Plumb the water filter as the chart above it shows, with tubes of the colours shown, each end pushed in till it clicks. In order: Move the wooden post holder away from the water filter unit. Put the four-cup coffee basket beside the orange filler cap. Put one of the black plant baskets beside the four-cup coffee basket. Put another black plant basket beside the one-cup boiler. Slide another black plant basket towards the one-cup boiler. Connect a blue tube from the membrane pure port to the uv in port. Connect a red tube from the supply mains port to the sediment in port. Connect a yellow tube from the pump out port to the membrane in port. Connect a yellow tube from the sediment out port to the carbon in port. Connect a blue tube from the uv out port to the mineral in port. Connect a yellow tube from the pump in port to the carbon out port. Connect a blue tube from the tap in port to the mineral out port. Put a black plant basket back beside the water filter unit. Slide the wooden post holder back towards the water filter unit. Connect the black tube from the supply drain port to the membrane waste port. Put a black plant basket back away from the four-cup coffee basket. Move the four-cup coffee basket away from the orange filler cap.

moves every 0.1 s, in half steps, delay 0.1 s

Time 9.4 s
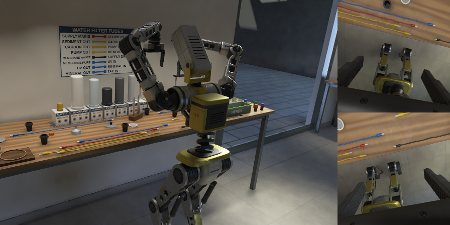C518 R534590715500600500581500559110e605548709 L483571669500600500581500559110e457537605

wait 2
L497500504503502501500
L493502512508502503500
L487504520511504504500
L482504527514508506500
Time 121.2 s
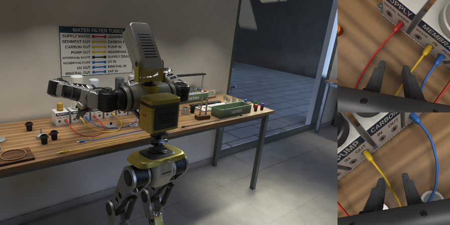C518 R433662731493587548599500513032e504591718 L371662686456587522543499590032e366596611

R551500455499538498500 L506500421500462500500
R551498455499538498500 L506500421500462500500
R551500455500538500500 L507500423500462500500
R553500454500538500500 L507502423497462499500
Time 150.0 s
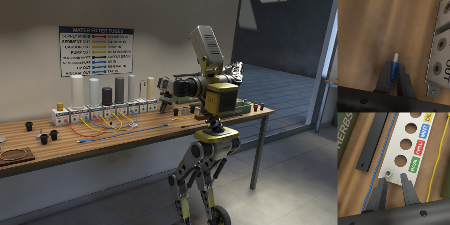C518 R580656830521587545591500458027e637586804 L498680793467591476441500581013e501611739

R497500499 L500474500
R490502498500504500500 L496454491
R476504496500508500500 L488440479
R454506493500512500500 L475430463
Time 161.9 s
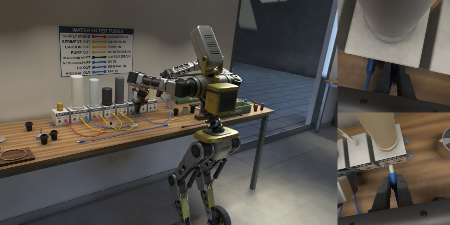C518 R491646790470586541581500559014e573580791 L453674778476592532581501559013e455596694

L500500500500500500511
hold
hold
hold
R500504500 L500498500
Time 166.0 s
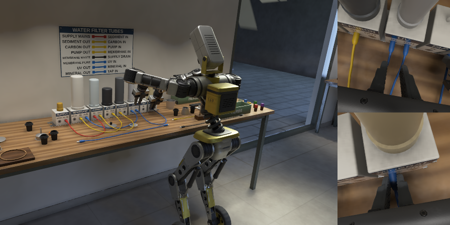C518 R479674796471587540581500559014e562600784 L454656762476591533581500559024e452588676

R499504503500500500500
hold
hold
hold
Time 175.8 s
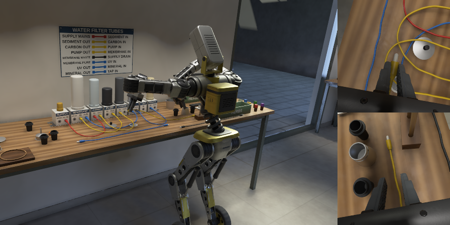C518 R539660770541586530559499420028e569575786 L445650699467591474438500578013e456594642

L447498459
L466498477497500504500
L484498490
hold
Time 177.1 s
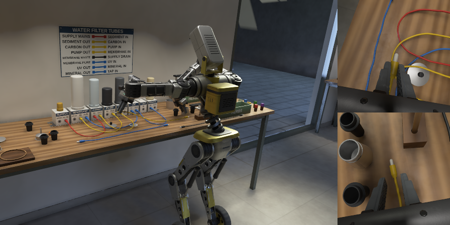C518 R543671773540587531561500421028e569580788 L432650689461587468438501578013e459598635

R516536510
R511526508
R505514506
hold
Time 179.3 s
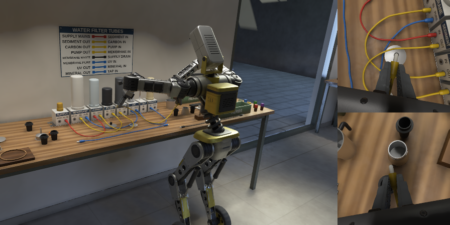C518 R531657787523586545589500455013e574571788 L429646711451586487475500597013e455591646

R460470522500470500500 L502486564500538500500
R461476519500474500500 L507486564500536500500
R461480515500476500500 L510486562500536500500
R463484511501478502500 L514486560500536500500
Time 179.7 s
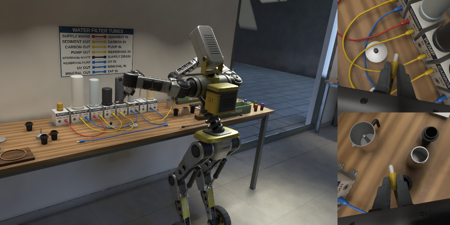C518 R522650792513586549597500476013e575569788 L429643725450587501503500600013e453588652

R465488510501480502500 L517486561502536499500
R463490511500480500500 L517484561503536501500
R464490509498480501500 L518484560500536500500e500480527
R465486506500480500500 L520484559500536500500
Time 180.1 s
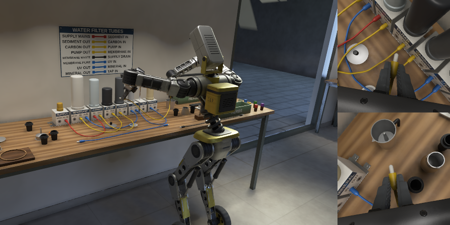C518 R514647794504586550600500492013e574569787 L432640738452586516531500595013e453586658

R467484505500480500500 L524482557500536500500
R469480500500478500500 L527484556502538499500
R469476495500478500500 L531484554502538499500
R471472492500478500500 L535482549500536500500
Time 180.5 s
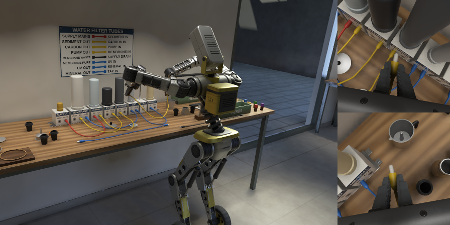C518 R507644795496586550600500508013e573569786 L438637751459587528556500583013e453583664

R472470489500476500500 L538482546500536500500
R475466486500474500500 L540480545500536500500
R478464482500474500500 L543480541500536500500
R480464481500476500500 L544482539500534500500
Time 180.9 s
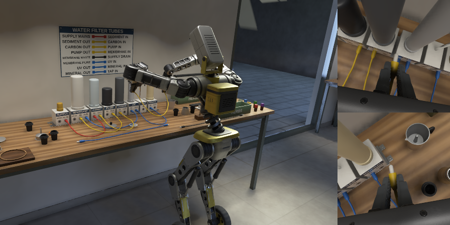C518 R500637793487586549597500526013e573567785 L446633762468587539577500564013e453581669

R482466482498480501500 L539484534500530500500e503490521
R487476486498484501500 L529488523500522500500e503490516
R492486493500490500500 L518494514500512500500e502494508
R496492495 L508496507502506499500
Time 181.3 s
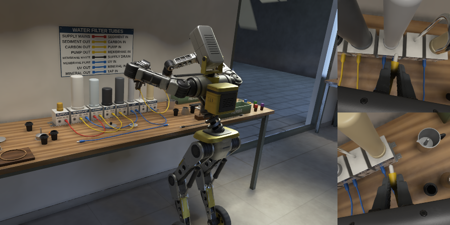C518 R497630789479587546591500541013e575564785 L454629769477587544589500545013e454579674

hold
R500500500
hold
hold
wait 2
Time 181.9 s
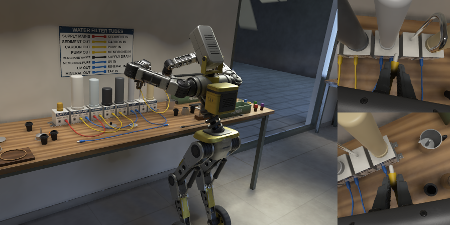C518 R496629788479587545590500543013e575564784 L455629770479586546590500543013e454579674

B498500497
B492500488
B482500476
R504498498 L504498500 B472501464
R504498498 L504498500 B463502453
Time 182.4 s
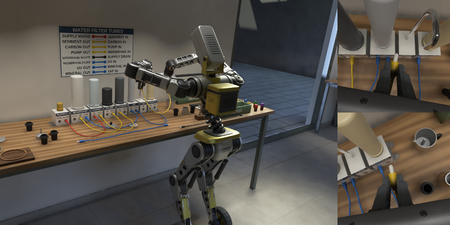C518 R502629789481587546592500539013e580564782 L460629772481586546592499540013e455579675

R503498501 B456502443
B451503435
L503498501 B447503429
B444504426
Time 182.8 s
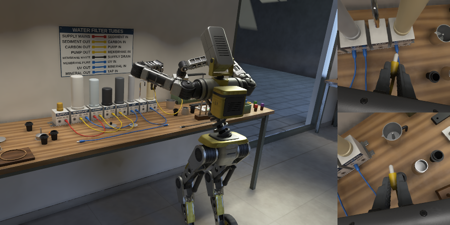C518 R529629784489587549597500523013e605564764 L485629774488586549597500524013e464579681

B443504425
B444504426
B447504429
B451503434
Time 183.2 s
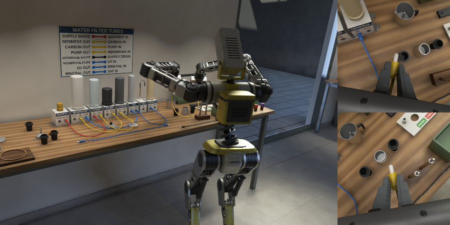C518 R564629771500587550600500500013e633564734 L519629771500586550600500501013e477579685

B456503441
B462502450
L497502499 B470501461
B479500473
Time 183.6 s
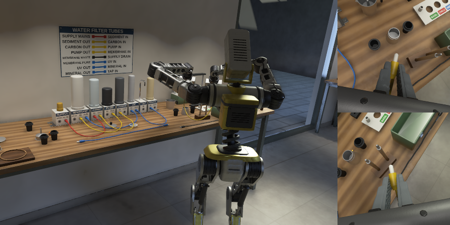C518 R588629754509586549598500482013e650564706 L544629763509586550598500482013e487579687

R498502501 L496502502 B489500485
R496502502 B497500497
B501500509
B501500520
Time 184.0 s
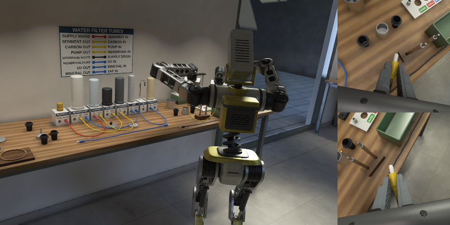C518 R595629749512586549597500477013e654564697 L551629760512586549597500477013e490579686

B500500530
R497498499 L496498497 B499500540
R497500499500498500500 B499500549
R497500499 B500500557
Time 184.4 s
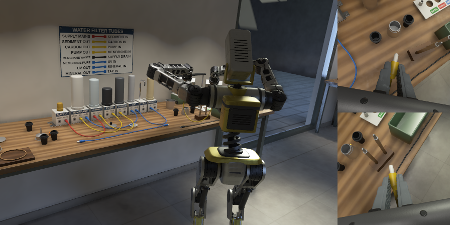C518 R583629748508587549599500485013e647564701 L539629756507586550599500486013e484579676

B500500563
B500500569
R499500498 L499500498 B500500573
B500500576
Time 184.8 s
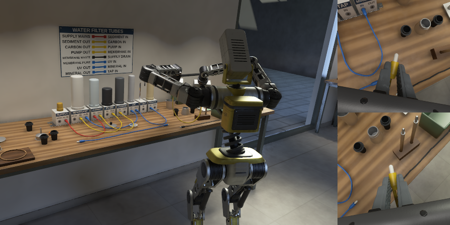C518 R559629743498587550600500505013e631564709 L514629742498586550600500505013e476579654

B500500578
B500500578
L500500500498498501500 B500500576
B500500573
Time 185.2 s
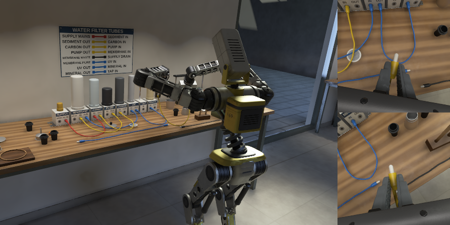C518 R532629731486587548596500529013e609564715 L488629719486586549596500528013e472579624

B500500569
B500500563
B500500555
B500500547
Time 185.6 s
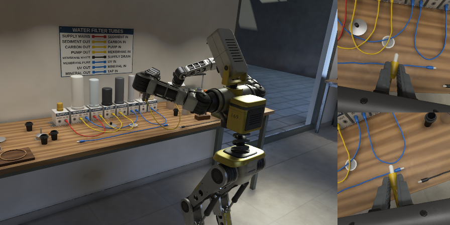C518 R510629714476587544588500548013e589564715 L470629693476587544587500549013e474579597

L501500502 B500500538
R501500502 L501500502 B500500528
L501500502500502500500 B500500518
L501500502 B500500508
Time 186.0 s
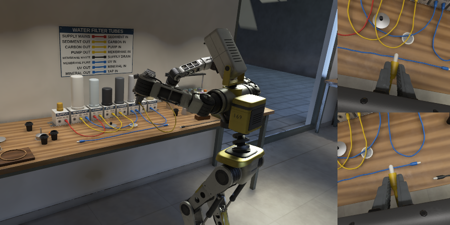C518 R500629703471587541581500559013e578564713 L462629677470587540581500559013e478579583

R501500502 L501500502 B506500501
B517500499
B530500500
B541500500
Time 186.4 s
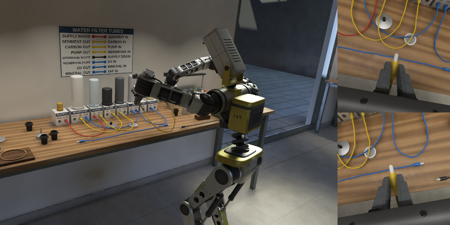C518 R497629704470586540580500560013e574564715 L460628678470586541580500559013e477579584

B551500500
B557500500
B561500500
R500500500 B563500499
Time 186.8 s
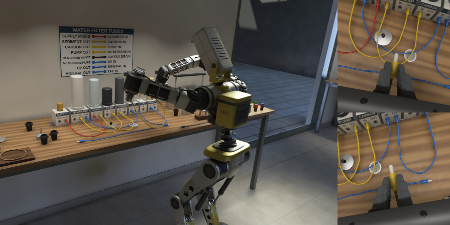C518 R481629719470587540580500560013e559564730 L444629693470587540580500559013e461579598

B562500499
B557500500
B549500500
B540500500
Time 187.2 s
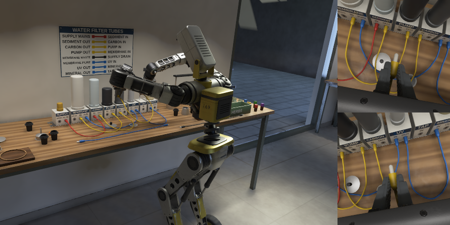C518 R464629736470587540580500560013e540564749 L427629710470587540581500559013e442579617

B530500500
B518500500
hold
hold
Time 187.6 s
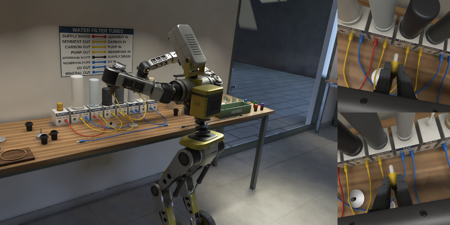C518 R451629748470587540580500560013e529564759 L414629722471587540581500559013e431579627

hold
hold
hold
hold
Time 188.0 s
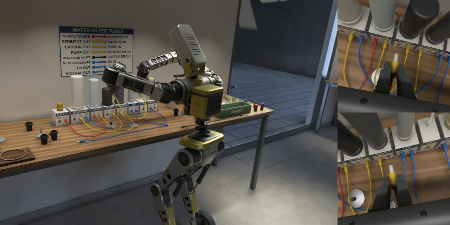C518 R452629747470587540580500560013e530564758 L415629721470587540581500559013e432579627

hold
hold
R492506506 L498506510
R479512512 L496512524
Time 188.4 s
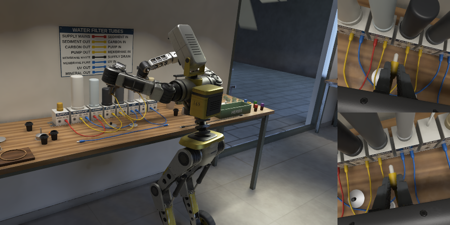C518 R452629747470587540580500560013e530564759 L415629721470587540581500559013e432579627

R462518523 L490520543
R451528531 L485528556
R456550528 L487548551
R469572519 L491570536
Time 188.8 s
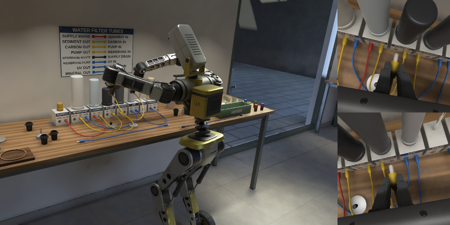C518 R444633752471587540580500560013e525570757 L413633730471587540581500559013e431580636

R481586512501502502500 L494588521
R490596507 L496598511
R495602504 L498602505500502500500e496536520
R497600504 L497598504
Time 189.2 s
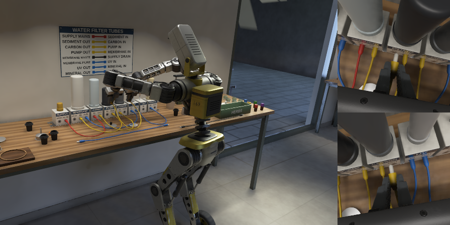C518 R439649755471586541581500559013e520581756 L411649735470587540581500559013e429588643

R496588506 L496586506
R495572507 L495572507
R490546512 L492546511
R489522514 L489522514
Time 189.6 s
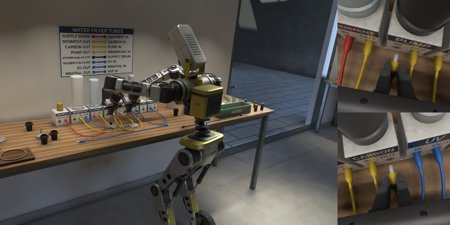C518 R438671756470586541581500559013e516593755 L410671737471587540581500558013e429596648

R494506510 L495506512
hold
L500498500
hold
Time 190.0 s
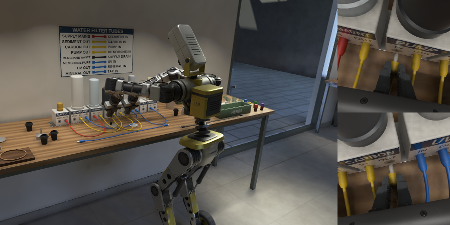C518 R437674758470586541581500559013e516596755 L409674739471587540581500559013e430598650

hold
hold
hold
L502500499
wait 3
R499500503 L498500501
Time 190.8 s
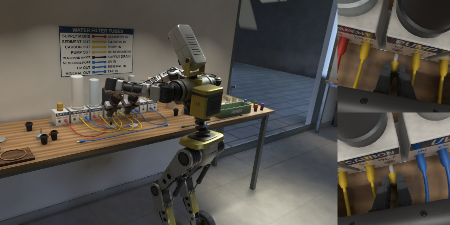C518 R437674758470586541581500559013e516596755 L409674739471587540581500559013e429598650

R497502504499500498500 L496500502
R495502504 L495502504500498500500
R494500505 L493502508
R493500508 L494500510
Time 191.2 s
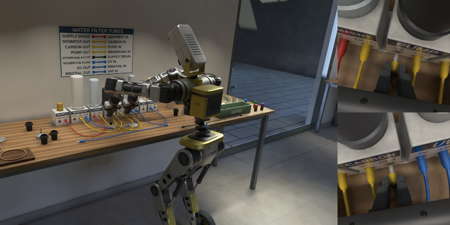C518 R436674759471587540581499559013e516596754 L408674739470587540581500559013e430598651

R495500509 L494498510
R496500511501500502500 L493500508
R495498513 L493498508503500501500
R495498516503502501500 L491498509
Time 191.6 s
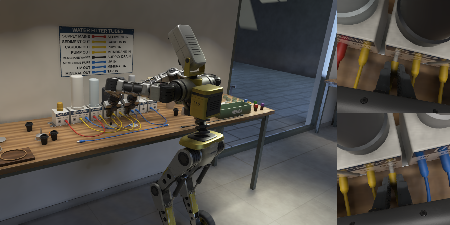C518 R435674760471587540581500559013e515597754 L407674741471587540581500559013e430599653

R494498521 L490498512
R494498523504502503500 L488498512504500503500
R491498527 L487498515
R493498526 L486496513
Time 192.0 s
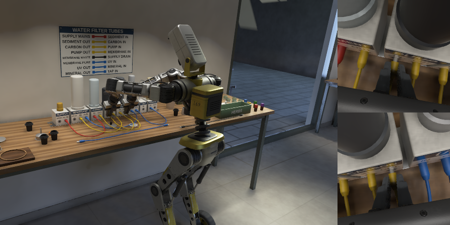C518 R434674762470587540581501559013e515598754 L407674742471587541581499559013e430599653

R493498530505504502500 L486496516
R490498534 L485496519504500505500
R490498538506504504500 L482496522
R487498542 L480496523
